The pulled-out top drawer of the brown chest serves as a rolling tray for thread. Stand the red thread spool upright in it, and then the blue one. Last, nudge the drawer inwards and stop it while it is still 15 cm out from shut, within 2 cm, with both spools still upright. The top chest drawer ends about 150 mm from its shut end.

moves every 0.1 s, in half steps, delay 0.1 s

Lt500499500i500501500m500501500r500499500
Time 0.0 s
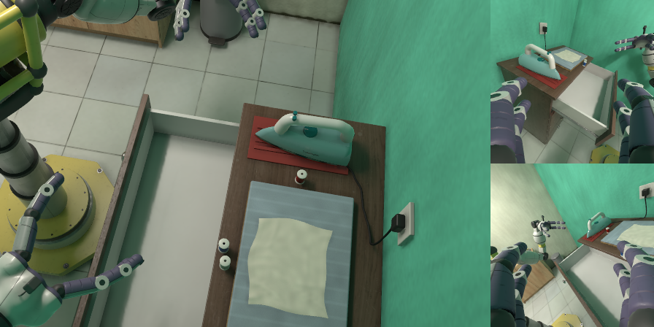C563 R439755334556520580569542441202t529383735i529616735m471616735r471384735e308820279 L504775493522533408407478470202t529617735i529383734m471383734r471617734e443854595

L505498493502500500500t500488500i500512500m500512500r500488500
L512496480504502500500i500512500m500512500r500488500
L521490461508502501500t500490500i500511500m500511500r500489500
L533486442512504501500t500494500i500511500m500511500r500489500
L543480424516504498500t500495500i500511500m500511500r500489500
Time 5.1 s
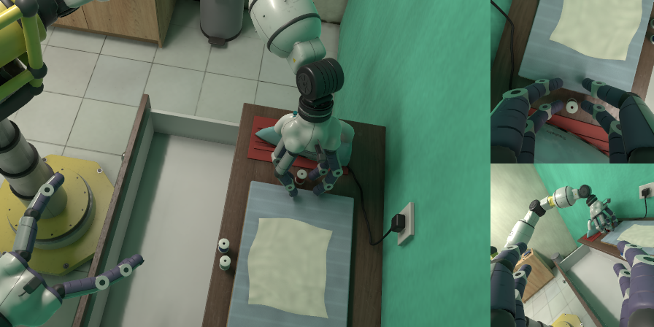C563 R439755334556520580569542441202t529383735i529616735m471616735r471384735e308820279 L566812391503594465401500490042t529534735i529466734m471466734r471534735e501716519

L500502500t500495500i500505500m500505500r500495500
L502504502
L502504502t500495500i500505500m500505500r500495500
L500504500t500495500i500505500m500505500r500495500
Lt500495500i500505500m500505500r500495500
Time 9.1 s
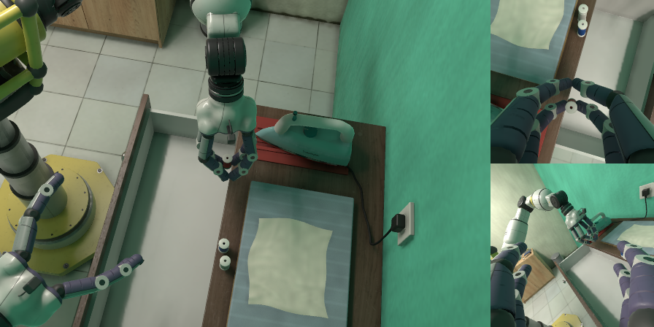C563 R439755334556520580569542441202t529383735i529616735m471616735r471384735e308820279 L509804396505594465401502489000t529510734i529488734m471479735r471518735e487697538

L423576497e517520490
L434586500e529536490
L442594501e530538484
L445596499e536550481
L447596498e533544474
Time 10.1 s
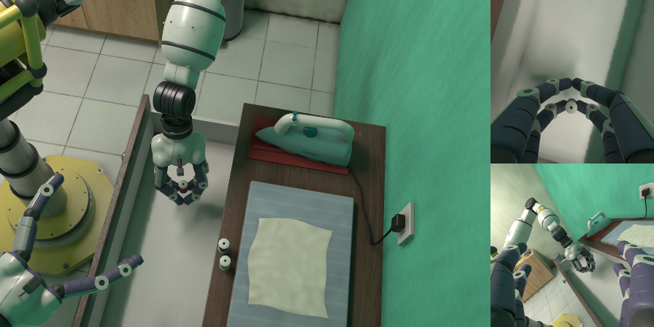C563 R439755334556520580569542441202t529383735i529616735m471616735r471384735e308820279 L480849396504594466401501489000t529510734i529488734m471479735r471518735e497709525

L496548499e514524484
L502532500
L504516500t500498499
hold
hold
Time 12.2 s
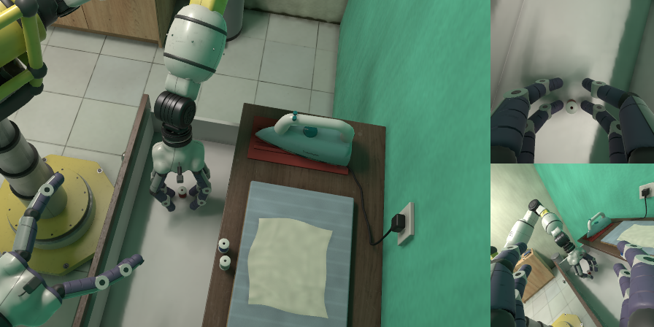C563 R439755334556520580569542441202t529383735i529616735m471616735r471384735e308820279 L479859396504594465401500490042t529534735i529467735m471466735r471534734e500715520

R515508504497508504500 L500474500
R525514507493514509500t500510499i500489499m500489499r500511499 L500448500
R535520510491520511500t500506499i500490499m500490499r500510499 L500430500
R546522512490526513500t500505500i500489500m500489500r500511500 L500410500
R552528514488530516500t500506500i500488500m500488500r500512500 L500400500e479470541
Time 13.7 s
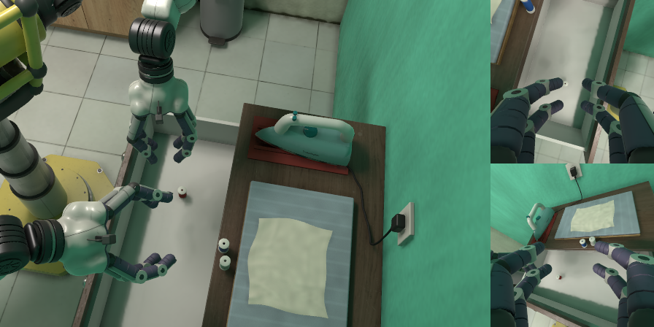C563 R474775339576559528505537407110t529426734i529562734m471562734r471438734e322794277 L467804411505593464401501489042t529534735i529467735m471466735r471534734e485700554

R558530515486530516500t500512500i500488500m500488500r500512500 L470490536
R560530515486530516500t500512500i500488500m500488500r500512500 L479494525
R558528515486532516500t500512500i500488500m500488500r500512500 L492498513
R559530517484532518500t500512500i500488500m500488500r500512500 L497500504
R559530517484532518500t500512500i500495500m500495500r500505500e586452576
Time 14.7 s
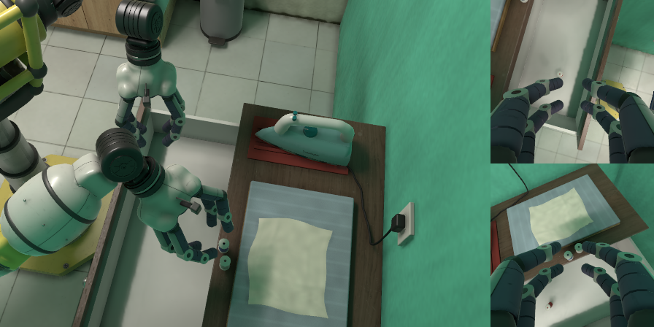C563 R505793344551582475446509416045t529462734i529533734m471533734r471467734e367766313 L461801420504594466401500489042t529534735i529467735m471466735r471534734e483702562

R531516510491516507500t500511498i500488497m500488497r500512497
R523510507492512503500t500498501i500505502m500505502r500495502
R512506503t500498502i500509503m500509503r500491503
R506502501498504500500
R502502500t500499501
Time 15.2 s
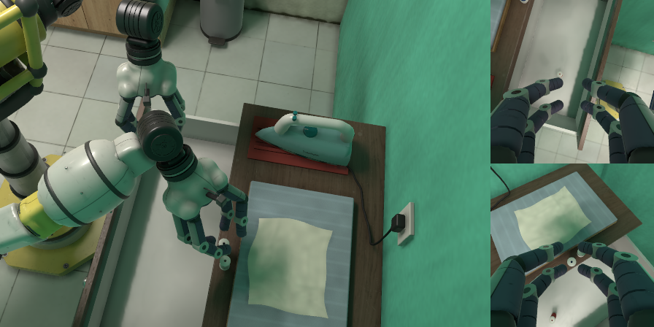C563 R511796345543583465436500423038t529467734i529531734m471531734r471469734e374763325 L461801420504594465401500489042t529534735i529467735m471466735r471534734e483702562

hold
R500500500
hold
R502502500
R504510500
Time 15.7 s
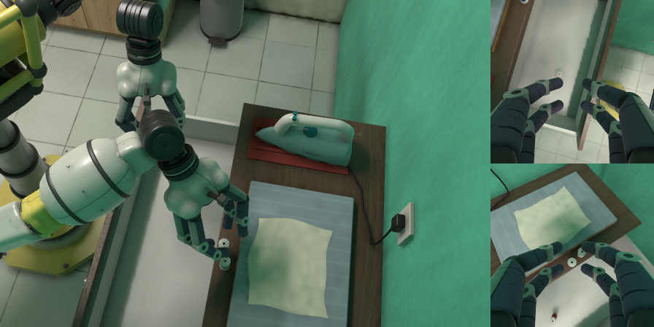C563 R511796345543583464436500423042t529466734i529533735m471533735r471467735e374763325 L461801420504594465401500489042t529534735i529467735m471466735r471534734e483702562

R507522495
R511538493
R515548490
R513546492
R507536493
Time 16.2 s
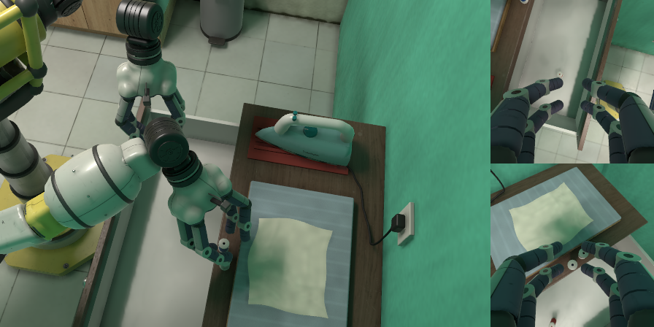C563 R513803343542583464436500423042t529466734i529533735m471533735r471467735e375766325 L461801420504594465401500489042t529534735i529467735m471466735r471534734e483702562

R504524498
R502518498
hold
hold
hold
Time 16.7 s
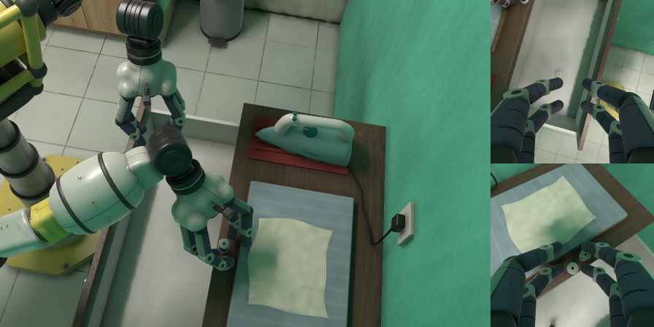C563 R515810342543583464436500423042t529466734i529534735m471533735r471467735e375769325 L461801420504594465401500489042t529534735i529467735m471466735r471534734e483702562

hold
R502504498t500505500i500495500m500495500r500506500
R501506496
R502506498t500505500i500494500m500494500r500506500
R500504500t500505500i500494500m500494500r500506500
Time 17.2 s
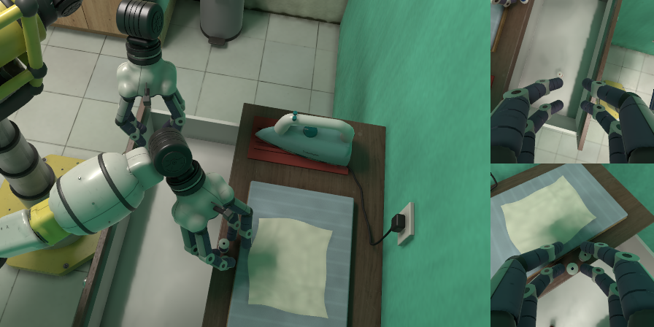C563 R515810342543583464436500423034t529470734i529530735m471530735r471471735e375769325 L461801420504594465401500489042t529534735i529467735m471466735r471534734e483702562

R500504502t500504500i500494500m500494500r500506500
R500504500t500504500i500494500m500494500r500506500
Rt500504500i500494500m500494500r500506500
R500502500t500504500i500494500m500494500r500506500
Rt500504501i500494500m500494500r500506500
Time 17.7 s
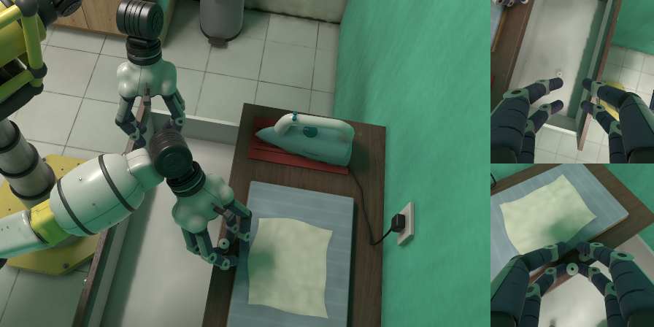C563 R515811342543583464436500423019t529477734i529521735m471521735r471479735e374770325 L461801420504594465401500489042t529534735i529467735m471466735r471534734e483702562

Rt500504500i500494499m500499499r500501499
Rt500505500i500494500m500500499r500500499
Rt500506500i500495500
Rt500505500i500495500
R500498500t500505500
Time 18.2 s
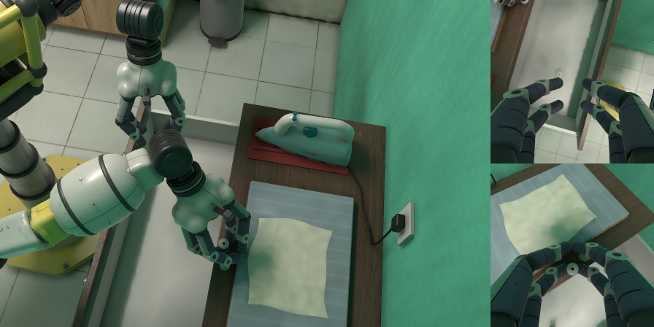C563 R515812342543583464436500423002t529485735i529512735m471521735r471480735e374770325 L461801420504594465401500489042t529534735i529467735m471466735r471534734e483702562

R498492500t500501499i500498499m500497499r500503499
R498480502t500504498i500494497m500493497r500507497
R495464505t500502498i500496498m500495498r500505498
R491452507t500502499
R487448510e500480504
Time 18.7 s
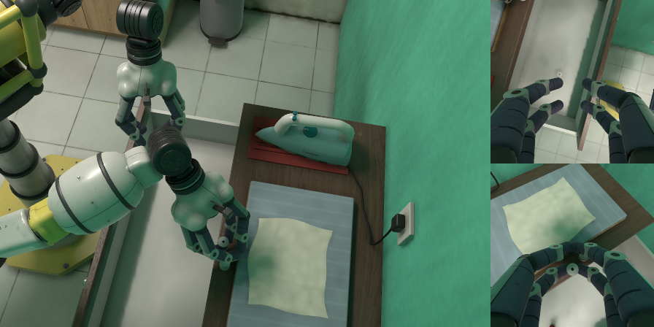C563 R514806343543583465436500423000t529488734i529510734m471520734r471481734e374766325 L461801420504594465401500490042t529534735i529467735m471466735r471534734e483702562

R485452510
R487464512
R491474507498500500500
R495488505
hold
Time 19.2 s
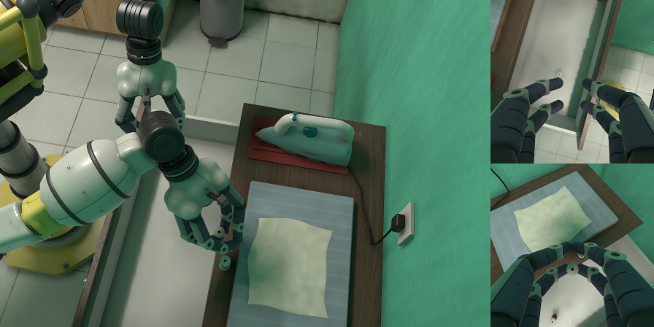C563 R511797345543583464436500423000t529487734i529510734m471520734r471481734e374763325 L461801420504594465401500490042t529534735i529467735m471466735r471534734e483703562

hold
hold
hold
hold
hold
R489500505500498500500
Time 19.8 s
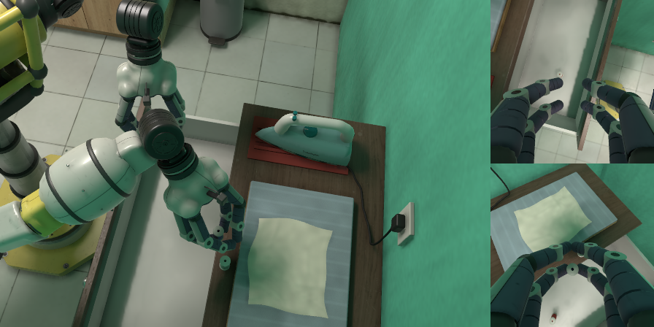C563 R511797345543583464436500423000t529487734i529510734m471520734r471481734e374763325 L461801420504594465401500489042t529534735i529467735m471466735r471534734e483703562

R473500511500494500500t500501499
R448500519500486500500i500498499
R432504522500480500500
R424526523502476502500
R424556523502474504500t500503500i500497499
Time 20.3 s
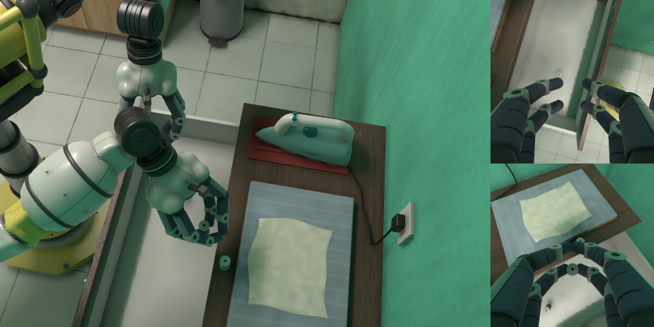C563 R500797350548582468445500417000t529487734i529510734m471520734r471481734e369765316 L461801420503594465401500490042t529534735i529467735m471466735r471534734e483704563

R441586515502472504500e454570439
R459604511503472506500e455580449
R472612505503472506500t500502499e456580457
R478610505502472504500e457572463
R478614505502470504500e453574463
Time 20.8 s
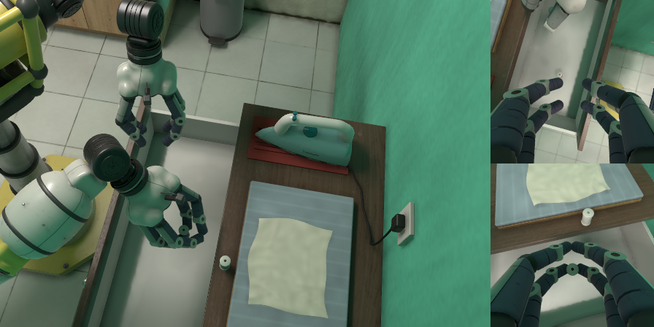C563 R488820354554582480466499406000t529488734i529510734m471520734r471481734e356782300 L461801420504594465401500490042t529534735i529467735m471466735r471534734e483704563

R480612504502472502500t500501499i500497499e454570467
R484610502502478502500e459568477
R486604504502486502500
R492590501t500502500
R494576503t500502500
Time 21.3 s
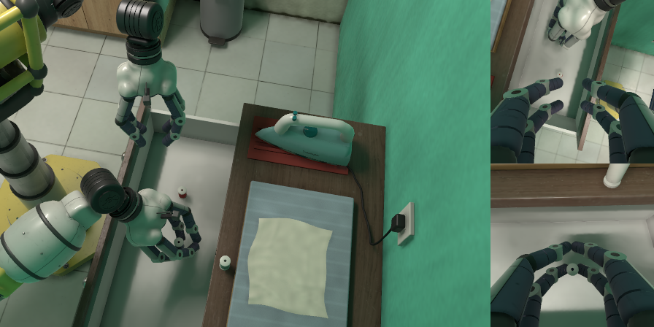C563 R484847355555583491484500401000t529487734i529510734m471520734r471481734e346799294 L461801419504594465401500490042t529534735i529467735m471466735r471534734e483703563

R498550500500498500500t500502499
R498532500t500502499
hold
R500504500
hold
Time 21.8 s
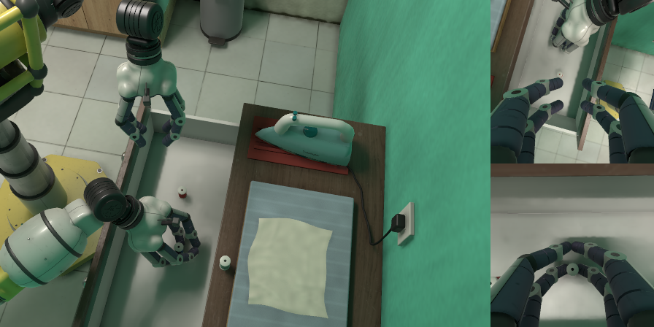C563 R484857356555583491485500401000t529487734i529510734m471520734r471481734e343806294 L461801420504594465401500490042t529534735i529467735m471466735r471534734e483703562

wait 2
Rt500496499i500504499m500500499r500500499
Rt500487500i500515500m500508500r500491500
Rt500482500i500522500m500513500r500486500
Rt500485501i500519501m500512501r500487501
hold
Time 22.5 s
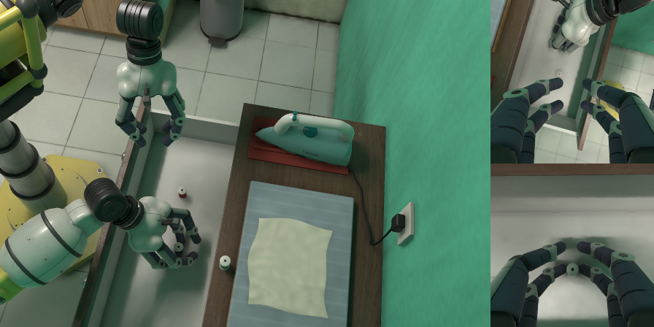C563 R484857356555583492485500401030t529472734i529527734m471529734r471471734e343806294 L461801420504594465401500489042t529534735i529467735m471466735r471534734e483703562

Rt500497500
Rm500501500
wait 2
R500488500
R498472500
R494446501
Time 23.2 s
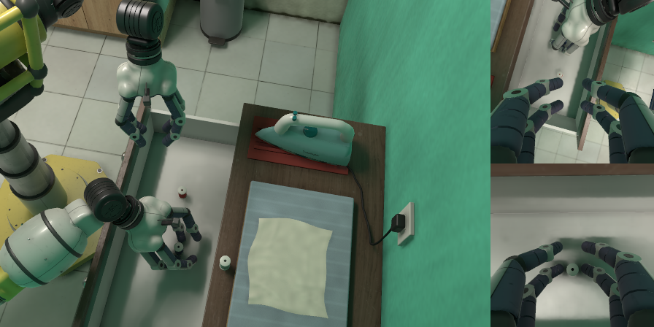C563 R484857355555583492485500401041t529467734i529533735m471533735r471466735e343805294 L461801420504594465401500489042t529534735i529467735m471466735r471534734e483703562

R486426502
R470412504500500504500
R457406507501502506500
R447404509501500508500
R443408509501500508500e499452488
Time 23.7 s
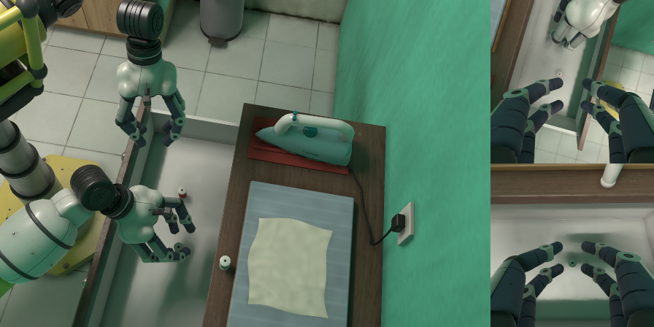C563 R478838356555583492485500401041t529467734i529533735m471534735r471466735e343795291 L461801420504594465401500490042t529534735i529467735m471466735r471534734e483703562

R432416506501500510500
R421428510501500510500
R409442511501500510500
R403462514501500510500
R397482513501500512500
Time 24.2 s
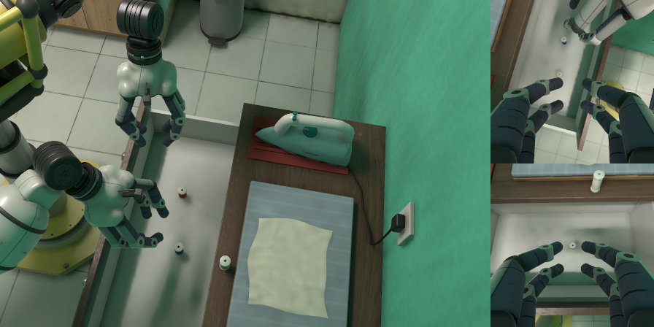C563 R459818359551586493485500401041t529467734i529534735m471534735r471466735e339785286 L461801420503594465401500490042t529534735i529467735m471466735r471534734e483704563

R393496513499500512500
R391504513499500512500
R393510515501500512500e467482478
R395520515501500512500e458468471
R401532512501500512500e458480473
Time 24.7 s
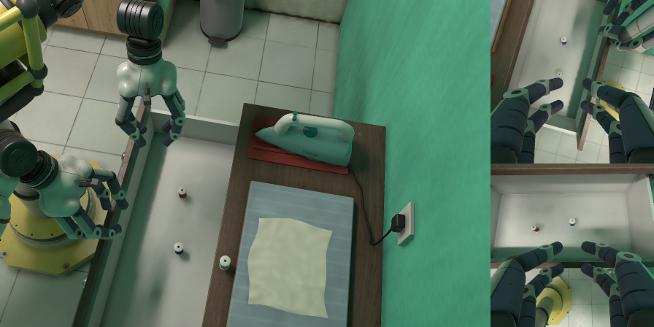C563 R432816364546588493485500401041t529467734i529534735m471534735r471466735e329783279 L461801420503594465401500490042t529534735i529467735m471466735r471534734e483704563

R421556510e468514484
R446578507
R476584503
R494572501501500506500
R502548500
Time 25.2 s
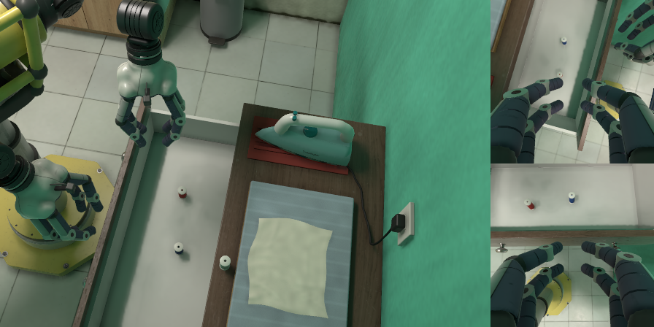C563 R415831366543590494485500401041t529467734i529534735m471534735r471466735e320787274 L461801419504594465401500490042t529534735i529467735m471466735r471534734e483704563

R504532500
R502516500
hold
hold
R504500500
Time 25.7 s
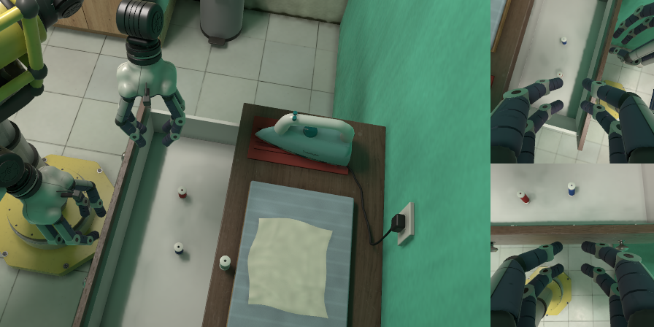C563 R415838366541591494485500401041t529467734i529534735m471534735r471466735e320791275 L461801419504594465401500490042t529534735i529467735m471466735r471534734e483703562

R510500499
R518500498
R524500497
R530500496
R542498495
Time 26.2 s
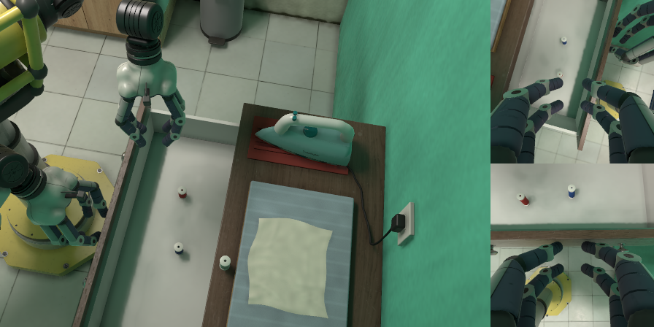C563 R418838365540591494485500401041t529467734i529533734m471534735r471466735e321791276 L461801420504594465401500489042t529534735i529467735m471466735r471534734e483703562

R561498490
R571500489
R573500489
R575500491i500501501
R579500488t501500501
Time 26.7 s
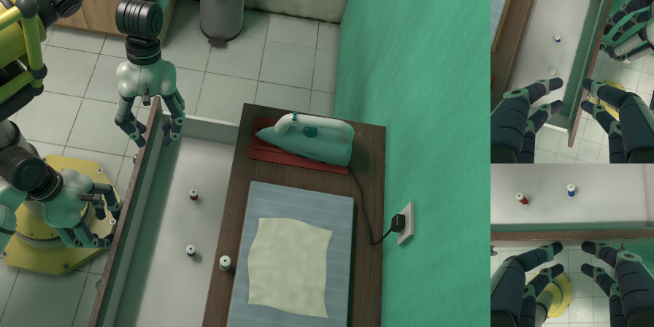C563 R430838364539592494484500401041t529467734i529533734m471534735r471466735e328790279 L460801420504594465401500489042t529534735i529467735m471466735r471534734e483703562

R581500488
R579500488i500501502
R577500488
R577500490t501499500
R577500490
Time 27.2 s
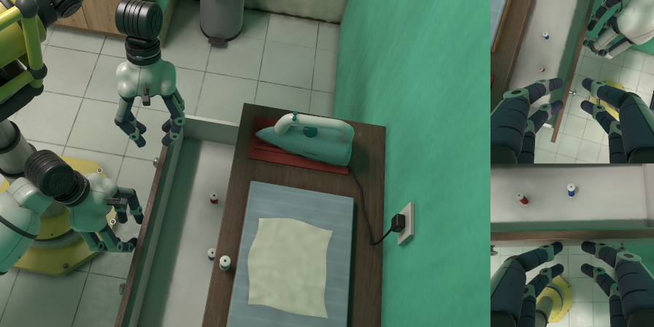C563 R445838361539592494484500401041t529467735i529533734m471534735r471466735e334789283 L460801420504594465401500489042t529534735i529467735m471466735r471534734e483703562

R571500491
R566500492t502499500
R556500493
R548500494i500502501
R536500496
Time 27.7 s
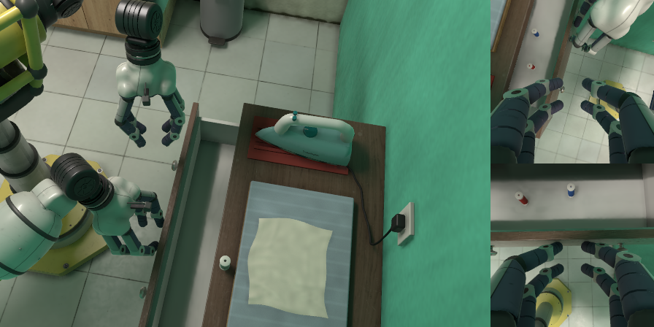C563 R459838359539592493484499401041t529467735i529533735m471534735r471466735e341787288 L460801420504594465401500489042t529534735i529467735m471466735r471534734e483703562

R530500496
hold
Ri500502501
hold
hold
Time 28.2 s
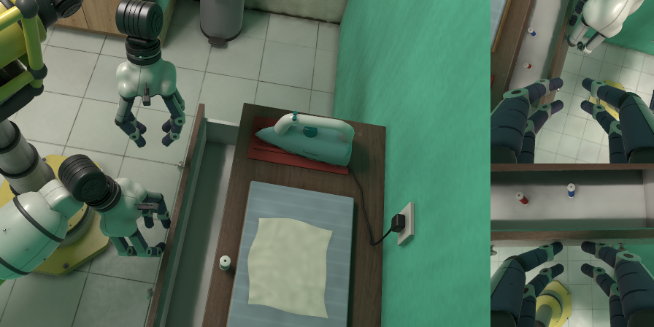C563 R462838359540592493485499401041t529467734i529533735m471534735r471466735e343787289 L460801420504594465401500489042t529534735i529467735m471466735r471534734e483703562

R500498500501500494500t501486500i500515501m500512500r500488500
R482492502501500490500t501471500i500531500m500524500r500476500
R454480506500498484500t501464500i500540499m500527500r500474500
R433462510498498480500t500481500i500519499
R438434508497500476500t499497500i500503500 L498500500
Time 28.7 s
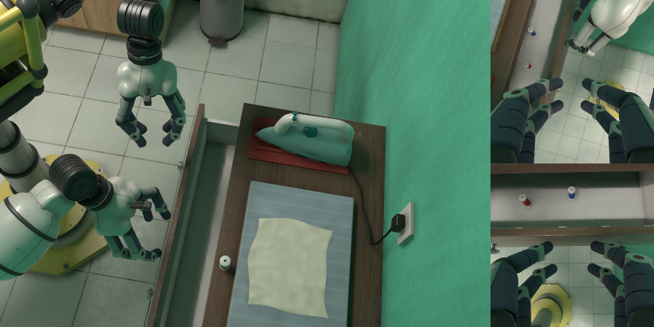C563 R457835360547588493485500401107t531434735i529567735m471558735r471442735e335788283 L461801420503594465401500490042t529534735i529467735m471466735r471534734e483704563

R460410505497500476500t499505500i500494500
R484396502497500478500
R498396500497500478500r500499500e489468489
R506408499498500480500e493474493
R506428499498500484500e493478493
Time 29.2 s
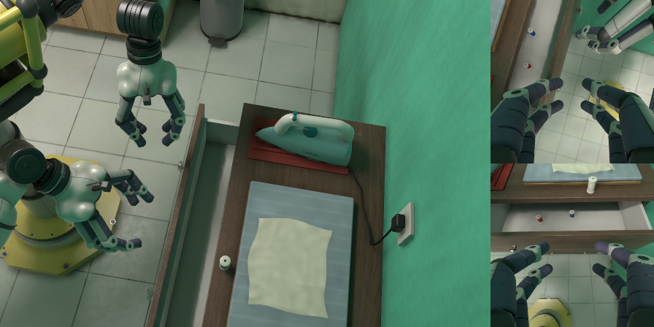C563 R450813361564576490485500401101t530437735i529563735m471563735r471438735e328783278 L460801420504594465401500490042t529534735i529467735m471466735r471534734e483704563

R504446500499500488500e498482498
R502464500499500492500
R502484500
R502496498
hold
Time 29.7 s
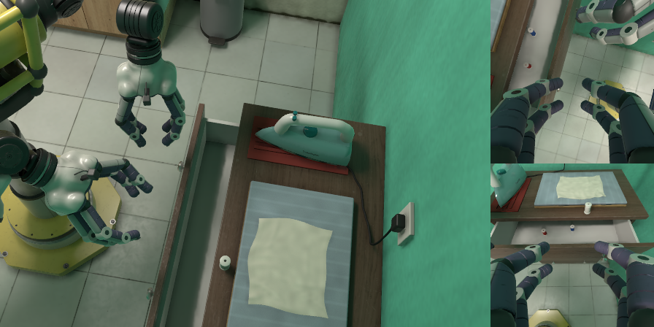C563 R452801361571570489485500401101t530437735i529563735m471563735r471438735e328779278 L461801420504594465401500490042t529534735i529467735m471466735r471534734e483703563

hold
hold
hold
hold
hold
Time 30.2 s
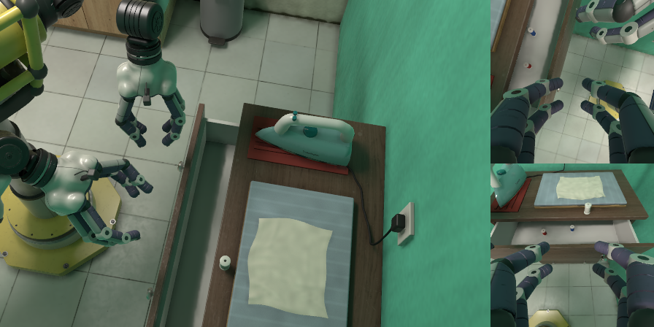C563 R452801360571570489485500401101t530437735i529563735m471563735r471438735e327779278 L461801420504594465401500490042t529534735i529467735m471466735r471534734e483703563

hold
hold
hold
hold
hold
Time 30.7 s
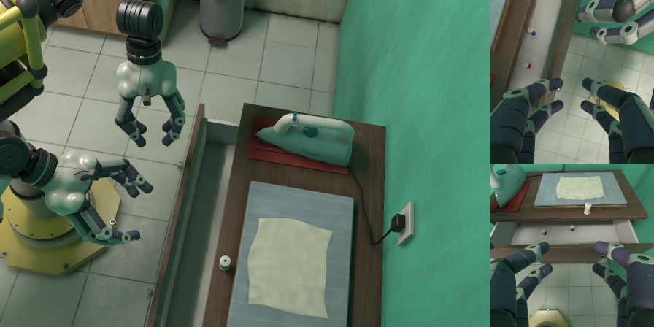C563 R452801360571570489485500401101t530437735i529563735m471563735r471438735e327779278 L461801420504594465401500490042t529534735i529467735m471466735r471534734e483703563

done
